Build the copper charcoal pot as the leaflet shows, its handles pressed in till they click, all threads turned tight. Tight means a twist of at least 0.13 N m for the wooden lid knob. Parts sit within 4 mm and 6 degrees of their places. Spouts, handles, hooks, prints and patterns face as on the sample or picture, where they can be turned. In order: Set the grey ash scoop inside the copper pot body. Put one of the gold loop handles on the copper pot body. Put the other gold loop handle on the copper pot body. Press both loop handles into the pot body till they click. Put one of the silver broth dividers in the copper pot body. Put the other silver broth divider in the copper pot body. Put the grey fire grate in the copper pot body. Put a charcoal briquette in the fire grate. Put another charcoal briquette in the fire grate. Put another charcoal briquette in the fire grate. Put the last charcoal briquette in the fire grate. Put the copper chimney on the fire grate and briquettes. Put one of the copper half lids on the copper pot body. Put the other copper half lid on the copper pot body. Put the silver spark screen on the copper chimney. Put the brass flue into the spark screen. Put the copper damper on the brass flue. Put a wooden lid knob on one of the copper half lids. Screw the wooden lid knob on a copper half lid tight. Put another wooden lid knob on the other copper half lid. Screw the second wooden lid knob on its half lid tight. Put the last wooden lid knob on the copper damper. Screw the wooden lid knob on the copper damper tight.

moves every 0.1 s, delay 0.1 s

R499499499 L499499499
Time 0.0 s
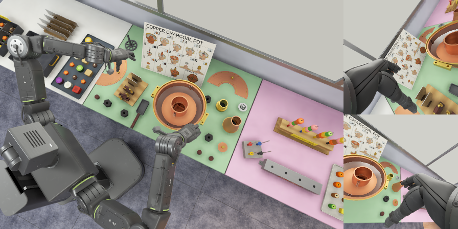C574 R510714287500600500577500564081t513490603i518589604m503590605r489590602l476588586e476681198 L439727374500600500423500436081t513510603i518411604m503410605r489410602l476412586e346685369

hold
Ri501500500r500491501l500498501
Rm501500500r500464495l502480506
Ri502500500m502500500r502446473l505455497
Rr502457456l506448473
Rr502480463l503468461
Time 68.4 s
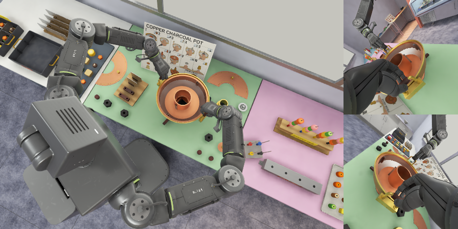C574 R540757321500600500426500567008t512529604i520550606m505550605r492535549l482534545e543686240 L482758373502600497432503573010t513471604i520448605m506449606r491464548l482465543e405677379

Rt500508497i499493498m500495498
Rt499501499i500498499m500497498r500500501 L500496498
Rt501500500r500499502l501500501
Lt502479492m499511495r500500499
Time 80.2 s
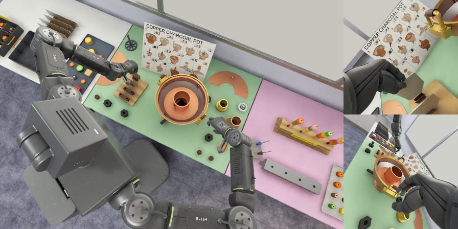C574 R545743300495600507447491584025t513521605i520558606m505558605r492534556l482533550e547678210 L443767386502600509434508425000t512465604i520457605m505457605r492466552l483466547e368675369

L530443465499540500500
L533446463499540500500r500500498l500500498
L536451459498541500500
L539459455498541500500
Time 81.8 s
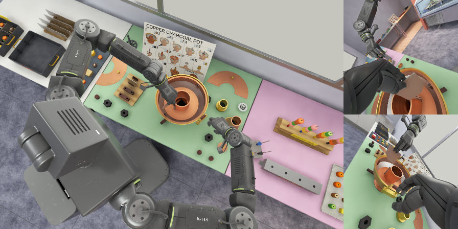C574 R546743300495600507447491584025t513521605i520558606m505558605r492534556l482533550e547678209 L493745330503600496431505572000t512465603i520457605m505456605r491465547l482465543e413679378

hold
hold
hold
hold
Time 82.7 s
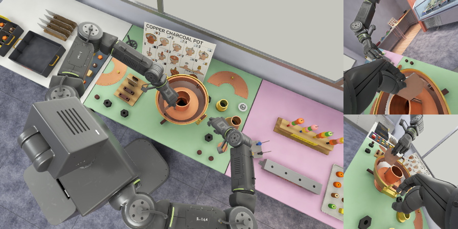C574 R545743300495600507447491584025t513521605i520558606m505558605r492534556l482533550e547678209 L493747330506600494431508572000t512465603i520457605m505456605r491465547l482465543e411681378

L498501500495498495500
L499505500
L499509499
L499513499
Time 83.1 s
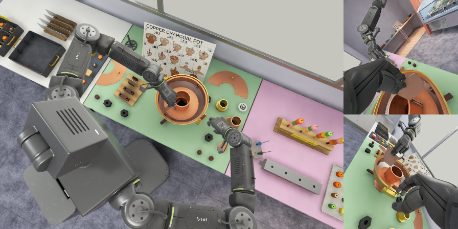C574 R545743300495600507447491584025t513521605i520558606m505558605r492534556l482533550e547678209 L493748330512599488430517569000t512465604i520457605m505456605r492464547l482465543e408684377

L498515499
L499519499e505509497
L499524499e506511496
L499528499e507514495
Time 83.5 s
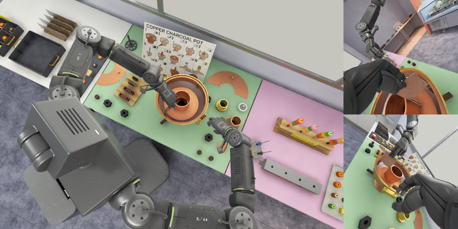C574 R545743300495600507447491584025t513521605i520558606m505558605r492534556l482533550e547678209 L493753330512599488430517569000t512465604i520457605m505456605r492464547l482465543e408686377

L499530500e507516494
L499528499e506516494
L499524499e505514494
L499519499e504512495
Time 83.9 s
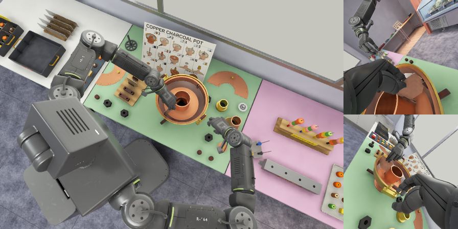C574 R545743300495600507447491584025t513521605i520558606m505558605r492534556l482533550e547678209 L493764330512599488430517569000t512465604i520457605m505456605r492464547l482465543e411691374

L499514499e503509496
L499509500e502505498
hold
hold
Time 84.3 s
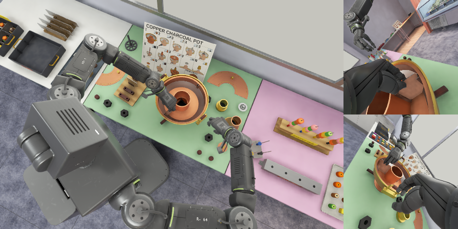C574 R545743300495600507447491584025t513521605i520558606m505558605r492534556l482533550e547678209 L493768330512599488430517569000t512465604i520457605m505456605r492464547l482465543e411694374

hold
Lt504472484i495517491m499514492
L499499499500501500500t501490496i498506497m500505497
Lt500501500i500499500m500499500
L499498500500500500500t500501500i500499500
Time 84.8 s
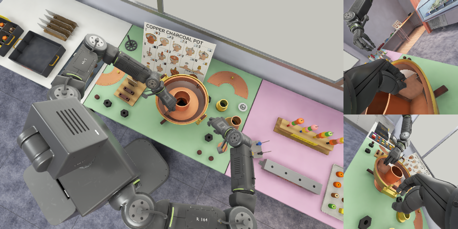C574 R545743300495600508447491584025t513521605i520558606m505558605r492534556l482533550e547678209 L493768330512599488430517569000t512466604i520457605m505456605r492464547l482465543e411693374

L498492500t500501500i500498500m500498500
L497486501t500501500i500498500m500498500
L496480502t500505500i500493500m500494500r500501501l500501501
L496479502t500508500i500492500m500493500l500500502
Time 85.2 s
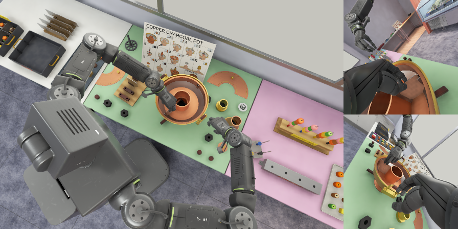C574 R545743300495600508447491584025t513521605i520558606m505558605r492534556l482533550e547678209 L492765330512599488430517569004t512469604i520453606m505452605r492464547l482465543e410691375

L498484501t500506500r500501504l500501503
Ll501503504
Lr500501506l501502504
Lr500501504l500500503
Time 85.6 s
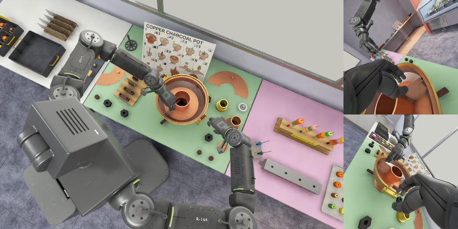C574 R545743300495600507447491584025t513521605i520558606m505558605r492534556l482533550e547678209 L492761331512599488430517569015t512474604i520446606m505447605r492465551l482467547e409689375

Lr500500503l500500502
Lr500500502
hold
L498499498l501500501 B501500501
L498499496 B502501502
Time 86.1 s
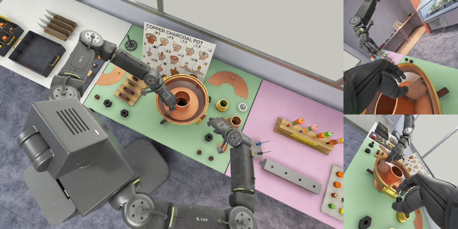C574 R545743300495600508447491584025t513521605i520558606m505558605r492534556l482533550e547678210 L492761331512599488430517569016t512475604i520446606m505447605r492466555l482467549e409690375

L498499494l500500501 B504501502
L499500493 B505502503
L498500491500501500500 B506502504
L498500489 B507503505
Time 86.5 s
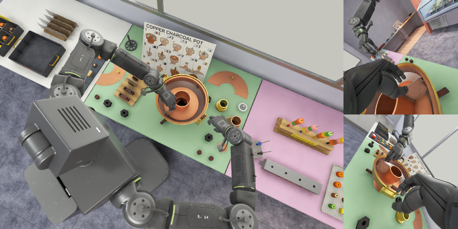C574 R546743302495600507447491584025t513521605i520558606m505558605r492534556l482533550e548678211 L492761331512599488429517569016t512475604i520446606m505447605r492466555l482467550e409689376

L497499487500502500500 B508503505
L497499486 B509504506
L497499484500502500500 B511504507
L496500483500502500500 B512504508
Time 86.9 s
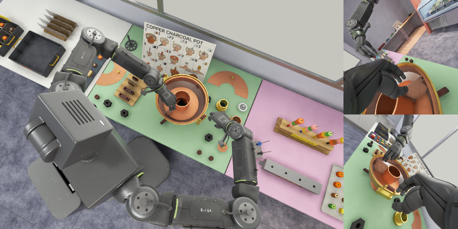C574 R547743307495600507445491583025t513521605i520558606m505558605r492534556l482533550e550678216 L492761331512599488430517569016t512475604i520446606m505447605r492466555l482467550e410690379

L496500481e507499500 B512504508
L496500480500502500500 B513505508
L496499478500503500500 B514505509
L495499477 B515505510
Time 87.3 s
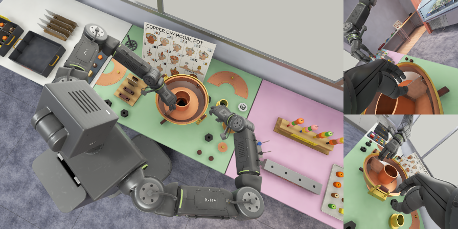C574 R549743315495600507443491582025t513521605i520558606m505558605r492534556l482533550e553678224 L492761332512599488429517569016t512475604i520446606m505447605r492466555l482467550e412690383

L495499477499503500500 B515505510
L495499475499503500500 B515506510
L496499475500503500500 B516506510
L495499474500503500500 B517506511
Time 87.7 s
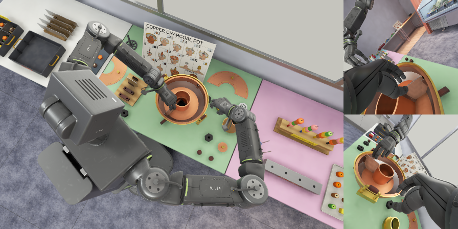C574 R550743325495600507441491580025t513521605i520558606m505558605r492534556l482533550e558678235 L492761332511599487430517569016t512475604i520446606m505447605r492466555l482467550e414692389

L495500474500503499500 B517506511
L495500474500503500500 B517506511
L495500473500503500500 B517506511
L495499473500503500500 B517506511
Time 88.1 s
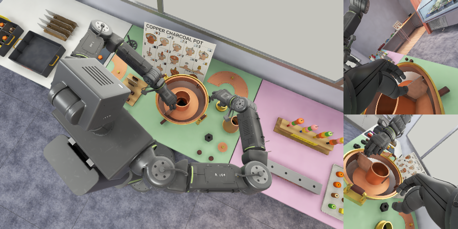C574 R552743334495600507439491578025t513521605i520558606m505558605r492534556l482533550e562678243 L493761332512599488430517569016t512475604i520446606m505447605r492466555l482467550e415695392

L495499473500503500500 B516506511
L495499474500503499500 B516506511
L494499474 B516506511
L495499475500503500500 B516506511
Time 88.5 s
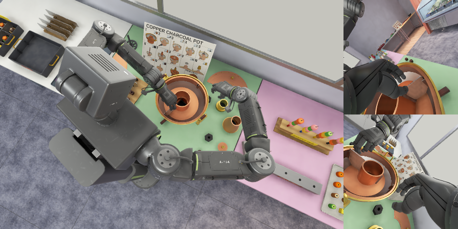C574 R553743345494600507436491576025t513521605i520558606m505558605r492534556l482533550e567678256 L493761331512599488430517569016t512475604i520446606m505447605r492466555l482467550e416700397

L495500476 B516506510
L495500477500503500500 B515506510
L496500477 B514505509
L496499478500502499500 B513505509
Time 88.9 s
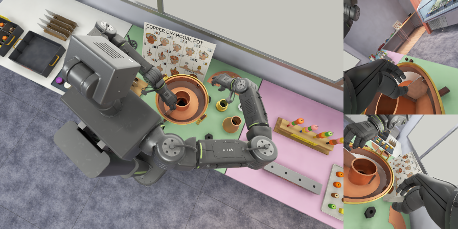C574 R553743355494600507434491574025t513521605i520558606m505558605r492534556l482533550e570678266 L493761332512599488430517569016t512475604i520446606m505447605r492466555l482467550e417704399

L496499479500502500500 B513504508
L496499481500503500500 B512504508
L496500483 B511504507
L497500484500502500500 B510504507
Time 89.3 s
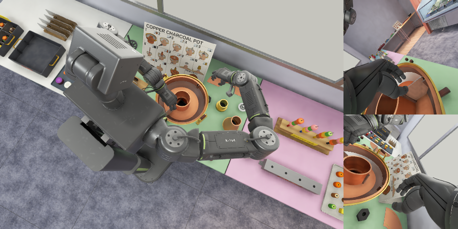C574 R554743361494600506432491573025t513521605i520558606m505558605r492534556l482533550e572678272 L493761331512599488430517570016t512475604i520446606m505447605r492466555l482467550e418707401

L496499485 B509503506
L496499487500501500500 B508503505
L497499489500501500500 B507502504
L498500490 B505502503
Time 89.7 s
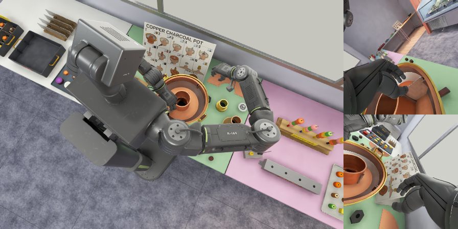C574 R554743367494600506431491572025t513521605i520558606m505558605r492534556l482533550e573678278 L493761331512599488430517569016t512475604i520446606m505447605r492466555l482467550e418710402

L498500492500501500500 B504501503
L498500494 B503501502
L498499496
hold
